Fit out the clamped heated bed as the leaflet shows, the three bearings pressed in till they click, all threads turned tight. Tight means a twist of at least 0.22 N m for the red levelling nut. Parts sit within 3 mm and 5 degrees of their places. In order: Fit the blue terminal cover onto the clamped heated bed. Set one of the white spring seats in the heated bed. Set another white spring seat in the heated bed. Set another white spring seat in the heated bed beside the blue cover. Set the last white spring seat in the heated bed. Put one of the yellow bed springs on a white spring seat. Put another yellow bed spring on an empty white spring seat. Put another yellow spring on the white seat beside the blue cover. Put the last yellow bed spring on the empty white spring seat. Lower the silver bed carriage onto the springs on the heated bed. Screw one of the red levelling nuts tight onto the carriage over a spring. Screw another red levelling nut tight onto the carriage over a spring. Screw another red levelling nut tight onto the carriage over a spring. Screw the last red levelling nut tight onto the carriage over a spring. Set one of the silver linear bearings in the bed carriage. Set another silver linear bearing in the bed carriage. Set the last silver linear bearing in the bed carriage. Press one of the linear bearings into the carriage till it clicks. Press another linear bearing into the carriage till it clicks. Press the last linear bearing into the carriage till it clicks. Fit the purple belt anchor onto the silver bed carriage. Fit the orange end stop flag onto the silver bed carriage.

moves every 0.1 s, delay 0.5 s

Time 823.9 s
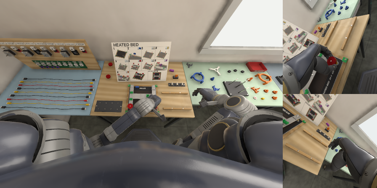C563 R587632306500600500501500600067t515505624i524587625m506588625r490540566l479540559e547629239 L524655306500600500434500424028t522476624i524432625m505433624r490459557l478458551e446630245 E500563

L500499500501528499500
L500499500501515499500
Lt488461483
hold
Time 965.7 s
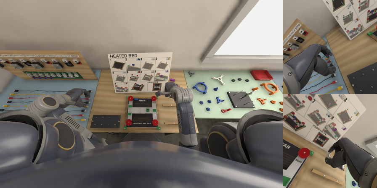C563 R542645325500600503503497600010t515529624i516563626m506545563r490543556l478542551e553628229 L417633309500600500498500400044t515483624i524424626m506424625r490460566l478461560e454629240 E500563

R451500484
R451500484
R451500484501500500500
R453502484
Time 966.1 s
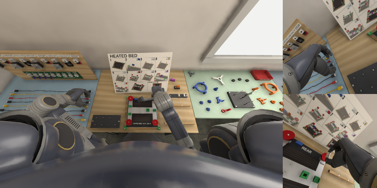C563 R520645318501600505502495600010t515529624i516563626m506545563r490543556l478542551e558628229 L417633309500600500498500400044t515483624i524424626m506424625r490460566l478461560e454629240 E500563

R458503485
R472506490500499501500
R487508495
R497509497
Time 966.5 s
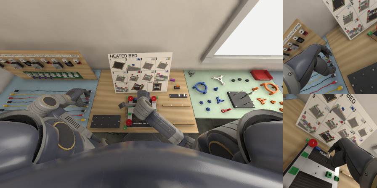C563 R498646312501600506503494600010t515529624i516563626m506545563r490543556l478542551e558630242 L417633309500600500498500400044t515483624i524424626m506424625r490460566l478461560e454629240 E500563

R500507498
R501504499
R501501500t502512497
hold
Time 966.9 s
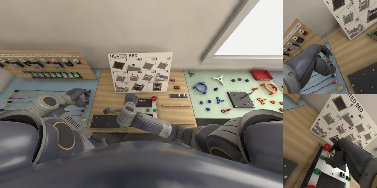C563 R483648307501600508502492600010t515529624i516563626m506545563r490543556l478542551e552629257 L417633309500600500498500400044t515483624i524424626m506424625r490460566l478461560e455629240 E500563

hold
hold
R501500499
R501502500
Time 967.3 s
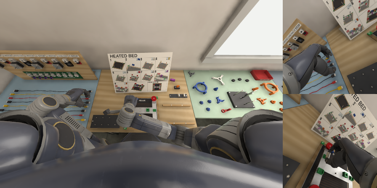C563 R482651307500600507502493600010t515529624i516563626m506545563r490543556l478542551e552629256 L417633309500600500498500400044t515483624i524424626m506424625r490460566l478461560e454629240 E500563

R501504500
R501505499
R501507499
R501508499t501509498i501491498
R501505499t500503499i500497499
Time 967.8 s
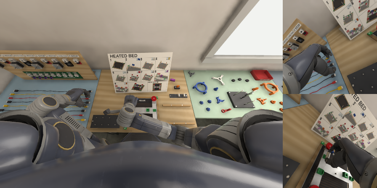C563 R482651307500600507502493600010t516529624i516563626m506545563r490543556l478542551e552629256 L417633309500600500498500400044t515483624i524424626m506424625r490460566l478461560e455629240 E500563

Rt500499500i500501500
Rt500498500i500502500
Rt500497500i500503500
Rt500496500i500504500
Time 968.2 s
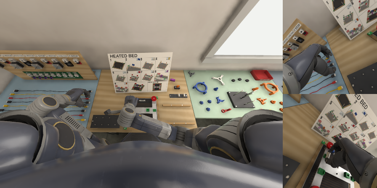C563 R482653307500600507502493600010t516529624i516563626m506545563r490543556l478542551e553629255 L417633309500600500498500400044t515483624i524424626m506424625r490460566l478461560e455629240 E500563

Rt500493500i500508500m500498503r500498503l501498502
Rm500498507r500497504l501497503
Rm500499509r500499505l500498505
Rt500499500r500499503
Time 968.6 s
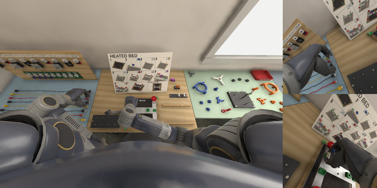C563 R482655307500600507502493600012t515528624i515565626m506545563r490543556l478542551e553629254 L417633309500600500498500400044t515483624i524424626m506424625r490460566l478461560e454629240 E500563

Rm500501504l500500502
Rr500500502l501500502
Rr500500502
Rm500500501r500500502
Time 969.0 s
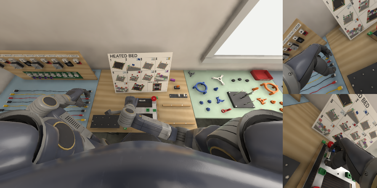C563 R482655307500600507502493600022t515521624i515572626m507543566r490541558l479540553e553629254 L417633309500600500498500400044t515483624i524424626m506424625r490460566l478461560e454629240 E500563

Rr500500502l500500502
R500499499r500500502
R500494499r500500502
R501487499
R505478500
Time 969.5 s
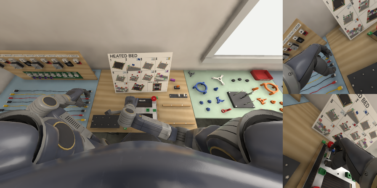C563 R482655307500600507502493600024t515520624i515574626m507544574r490540563l479539558e553629254 L417633309500600500498500400044t515483624i524424626m506424625r490460566l478461560e454629240 E500563

R512472502
R527477507499500500500
R543487511
R551497512499500500500
R552504513
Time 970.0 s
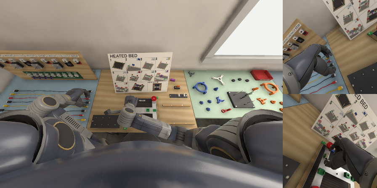C563 R482652307500600507502493600024t515520624i515574626m507544574r490540566l478539559e553629256 L417633309500600500498500400044t515483624i524424626m506424625r490460566l478461560e454629240 E500563

R552507513499500500500
R552508513
R551507514
R551507514500501499500
